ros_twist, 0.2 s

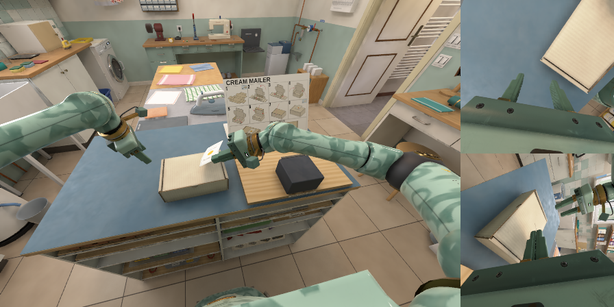R 480 -38 156, 22 85 -48, 14 45 88, 0. L 569 203 137, 21 -16 -96, -91 -40 -14, 54. Base. Head -12 46. Camera 142 -16 524, 68 -14 -72, -20 -98 0

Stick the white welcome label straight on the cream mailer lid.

right_twist: {linear: {x: -0.001, y: 0.089, z: -0.055}, angular: {x: 0.75, y: -0.14, z: 0.92}}
right_gripper: {position: 0.000}
left_twist: {linear: {x: -0.026, y: -0.117, z: 0.016}, angular: {x: -0.13, y: 0.42, z: -1.13}}
left_gripper: {position: 0.051}
cmd_vel: {linear: {x: 0.000, y: 0.000}, angular: {z: 0.00}}
head: {pan: 0.00, tilt: 0.00}
